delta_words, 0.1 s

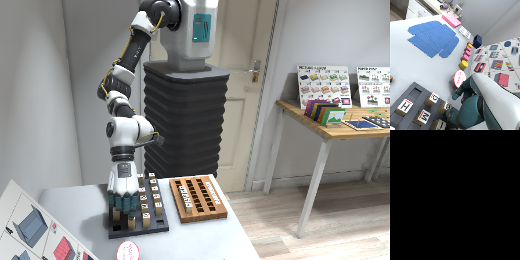R -136 523 599, 1 100 -4, 26 -4 -97, 11, tips 15 28 124, 15 66 125, 6 43 74, -10 40 66, -21 39 59. Base. Camera 578, 3 41 91, 100 -7 0

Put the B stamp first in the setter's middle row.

R down 2 tipaway 0 close 1t500500500i500499499m500500500r500500499l500500500 B500500500
